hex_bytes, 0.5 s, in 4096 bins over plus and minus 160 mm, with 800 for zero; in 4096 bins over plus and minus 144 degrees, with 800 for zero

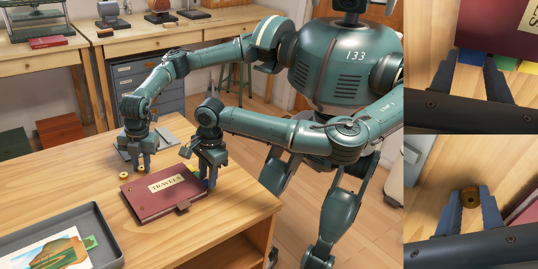R -175 604 735, 0 100 1, 98 0 -19, 23. L 23 577 658, -1 100 0, -54 0 84, 35. Base. Camera 617, 1 55 84, 100 -1 0

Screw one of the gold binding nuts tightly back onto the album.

7C78116518008027C6E1E92A8A57367CB8EE8B9FF8800800800
